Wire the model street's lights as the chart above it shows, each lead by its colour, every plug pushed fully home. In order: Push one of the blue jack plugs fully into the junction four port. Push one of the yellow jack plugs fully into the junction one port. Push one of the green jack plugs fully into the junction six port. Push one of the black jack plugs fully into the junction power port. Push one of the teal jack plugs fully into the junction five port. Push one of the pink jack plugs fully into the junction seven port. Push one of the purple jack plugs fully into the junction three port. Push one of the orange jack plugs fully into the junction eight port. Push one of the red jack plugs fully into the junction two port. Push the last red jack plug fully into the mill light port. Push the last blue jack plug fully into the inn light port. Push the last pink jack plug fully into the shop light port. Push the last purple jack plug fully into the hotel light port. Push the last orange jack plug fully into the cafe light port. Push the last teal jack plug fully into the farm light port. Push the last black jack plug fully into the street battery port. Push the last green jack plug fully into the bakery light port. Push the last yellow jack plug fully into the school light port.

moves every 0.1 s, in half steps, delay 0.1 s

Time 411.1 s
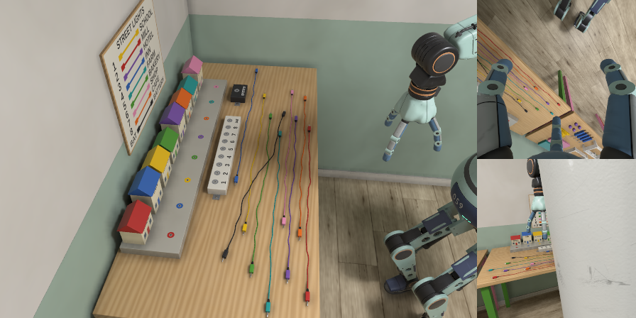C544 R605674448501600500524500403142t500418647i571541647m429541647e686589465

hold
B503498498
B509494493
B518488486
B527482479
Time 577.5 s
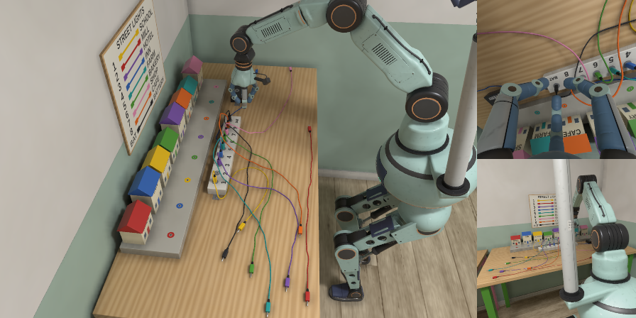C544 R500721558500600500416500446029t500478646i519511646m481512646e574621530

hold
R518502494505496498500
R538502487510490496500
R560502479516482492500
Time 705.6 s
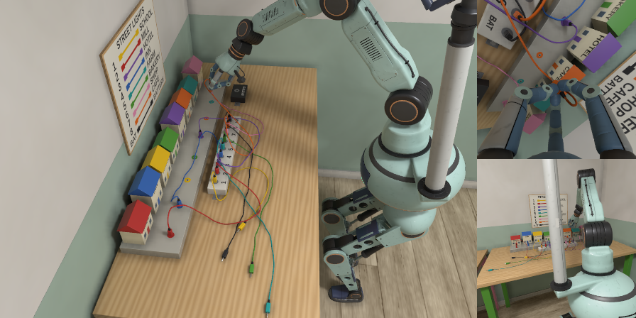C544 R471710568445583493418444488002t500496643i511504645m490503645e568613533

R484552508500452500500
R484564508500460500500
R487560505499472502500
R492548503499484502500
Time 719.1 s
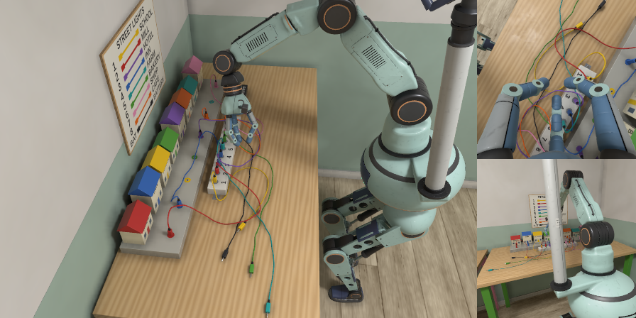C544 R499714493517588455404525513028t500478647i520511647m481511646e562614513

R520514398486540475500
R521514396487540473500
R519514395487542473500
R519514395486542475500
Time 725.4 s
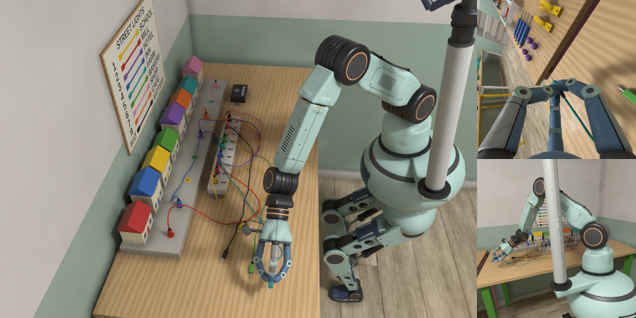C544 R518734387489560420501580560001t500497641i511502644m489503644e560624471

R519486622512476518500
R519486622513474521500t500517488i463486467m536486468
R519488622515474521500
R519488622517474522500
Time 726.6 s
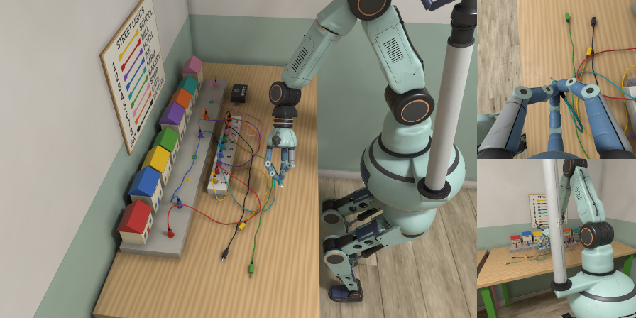C544 R528723468494580440429539558001t500497641i510503644m489503644e580600507

R493474623521468528500
R493476618521468528500
R494474621521468528500
R494474621520468525500i462486464m537486466
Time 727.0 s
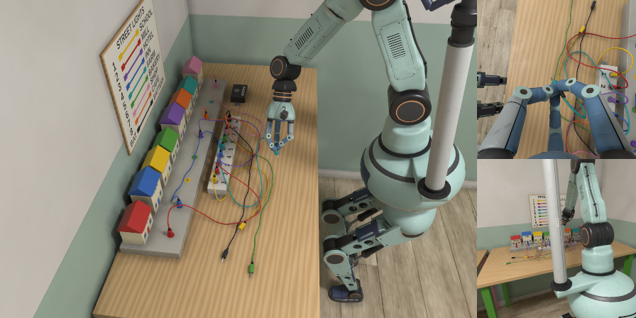C544 R526717495490586449410514542001t500496642i510502644m489503644e587597513

R492476620520468525500
R488476625519468527500
R486480624519468527500
R480484622520470525500t500514491m538486465
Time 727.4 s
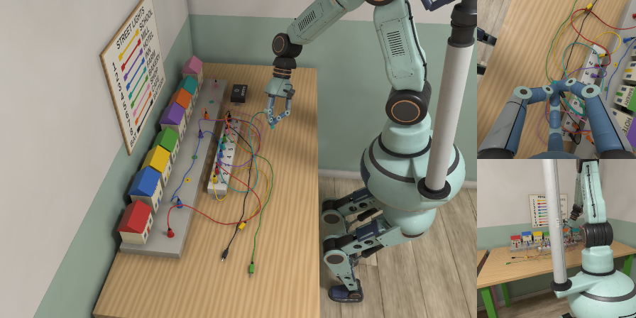C544 R524712521482589458402490520001t500496642i510502644m489503644e590596517

R471488622520470525500
R466494620518472525500
R463496621518472525500
R462498619516472524500
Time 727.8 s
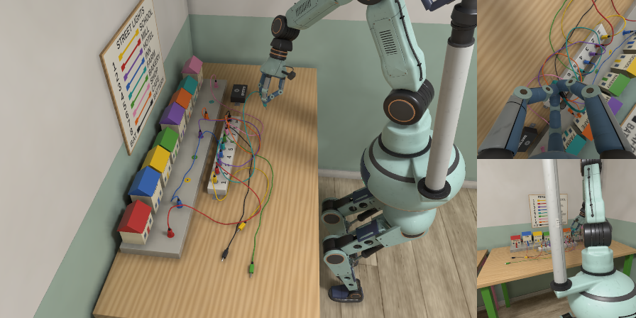C544 R518709548474590464405470495001t500496642i510502644m489503644e587599526

R458498617516474524500i461487463
R450500616516476524500
R438502604515478521500
R421504593513480521500t500513492
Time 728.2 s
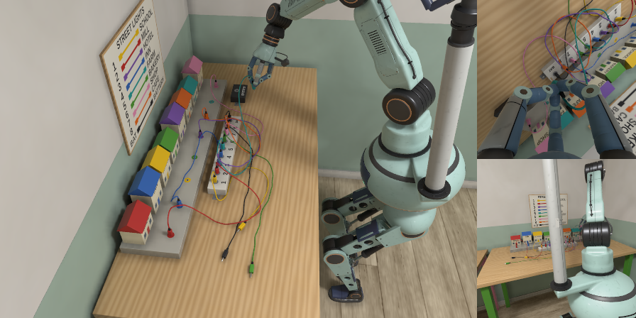C544 R509708573465588468415456472001t500496642i510503644m489503644e580607539

R403508573511482520500
R389512554512482518500
R386526540508488512500
R393542534
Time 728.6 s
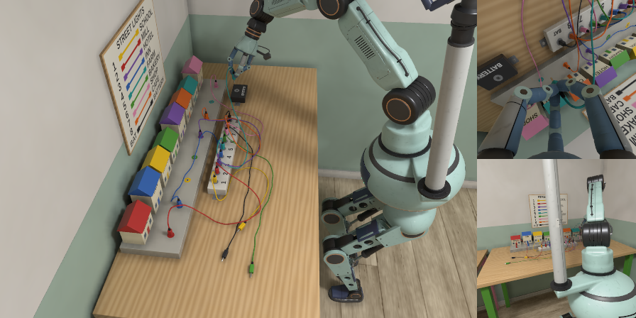C544 R489710590458586469427448456001t500496642i510503644m489503644e570623551

R418568531t500512493i462487465m538487466
R446586526
R473578519
R488562513t500511493i462488466m537488468
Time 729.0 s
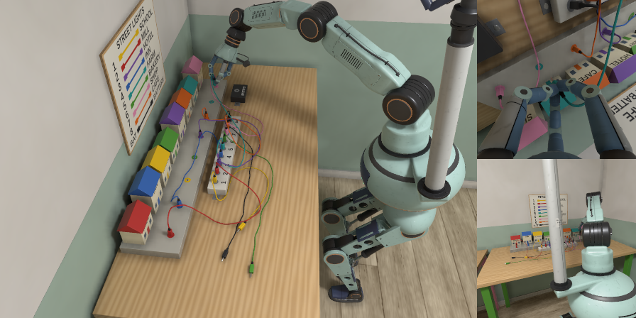C544 R471723597458585469428448454001t500496642i510502644m490503644e559646559

R491540507t500510493i463489467m536489469
R487524501501500503500
R489512500t500509494
R493506501t500510494i461487463m538487465
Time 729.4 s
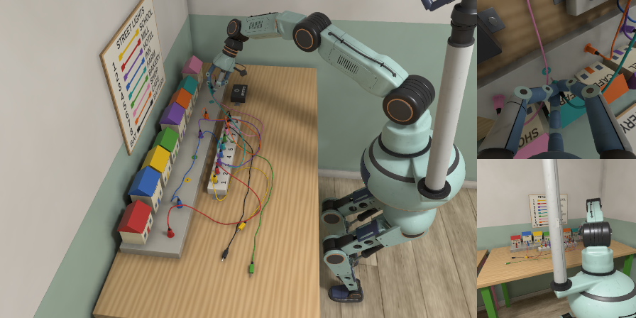C544 R468733599457585469429447454001t500496642i510503644m489503644e557654562

R497504501t500511494i460487462m539486464
Rt500511493i460487461m539486463
Ri461488463m538487465
Rt500511493i462488465m537488467
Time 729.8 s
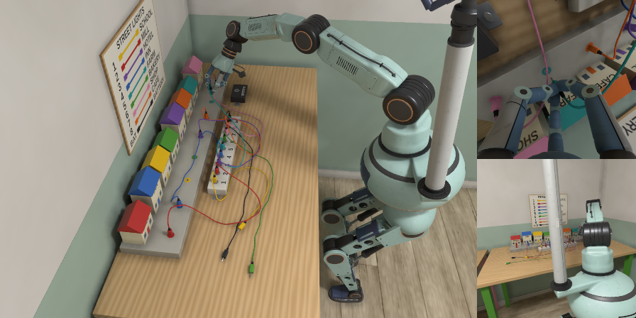C544 R467734599456585470429447454001t500496642i510502644m489503644e556655562

Rt500510494
R500506500i461488463m538487464
R498512499m539487464
R501516498499500497500m538487465
R503516499i461488464m538488466
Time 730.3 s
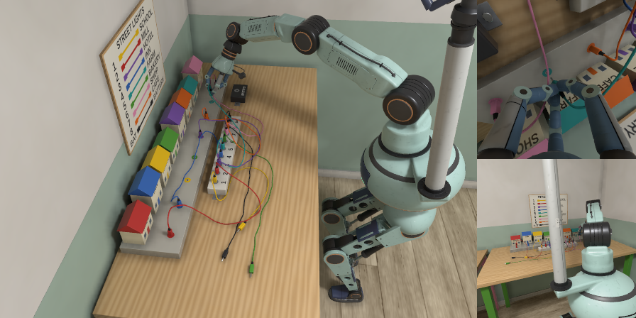C544 R467736599457585470429447454001t500496642i510503644m490503644e556656562

R504512500
R506506500t500521485i466484470m534484471
R504504502
R497508501t500520485
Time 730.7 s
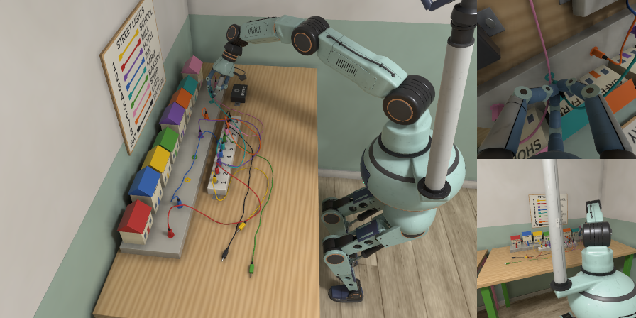C544 R468738599457585469428447454001t500497642i511502644m489503644e556657562

R494508500
R496506500t500518486i466484471m533484472
R497504501i467484472
R500504500
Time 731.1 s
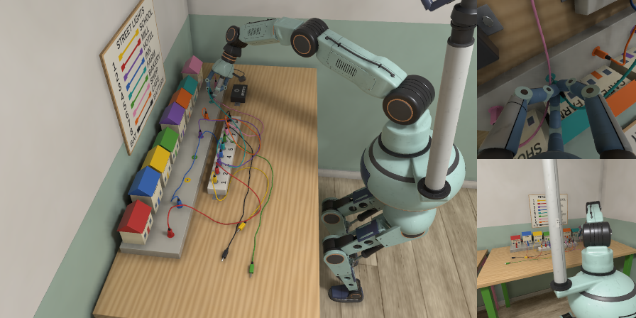C544 R468739599457585469428448454000t500497642i511502645m489503644e556659562

R500508500
R500510500
R501512498
R503512499
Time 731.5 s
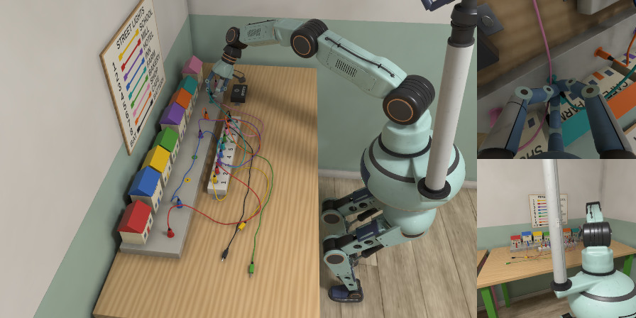C544 R467741599457585469429447454000t500497641i511502645m489503644e555660563

hold
R501510498
Ri466484471
R501504498500500500500
